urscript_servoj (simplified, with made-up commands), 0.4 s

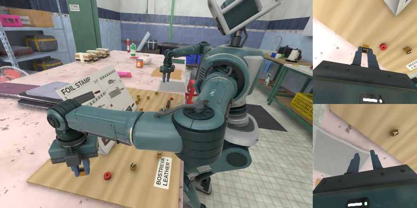R joints 101 60 -107 109 -87 81 -106, 436 -286 101, 1 0 -100, 46 89 0, 32. L joints 106 91 -114 87 -90 82 -52, 364 579 76, 1 1 -100, -75 -66 -1, 17. Torso joints 300. Base. Camera 57 746 480, 35 -80 -48, -90 -43 6
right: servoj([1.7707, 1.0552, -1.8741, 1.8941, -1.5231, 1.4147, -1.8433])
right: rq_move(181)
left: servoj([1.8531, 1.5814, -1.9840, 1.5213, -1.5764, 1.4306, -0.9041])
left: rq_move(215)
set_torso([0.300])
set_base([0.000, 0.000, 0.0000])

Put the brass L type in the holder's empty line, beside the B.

left: servoj([1.8279, 1.5916, -1.9050, 1.8979, -1.6094, 1.4940, -0.6169])
left: rq_move(234)
set_base([0.000, 0.000, 0.0003])
